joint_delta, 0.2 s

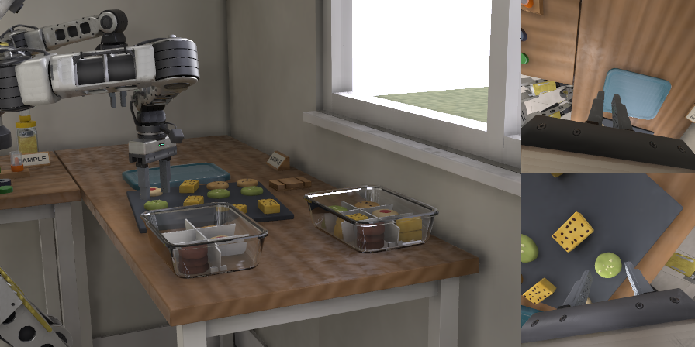R joints 98 34 -113 118 -93 71 -36, 360 -107 831, 0 0 -100, -87 -48 0, 59. L joints 96 59 -82 107 97 -102 -50, 420 272 982, 0 0 -100, 99 -15 0, 15. Torso joints 353. Base. Camera -290 -1747 1268, 48 85 -22, 87 -49 -3

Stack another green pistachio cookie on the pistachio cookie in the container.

R480495489492476486504500
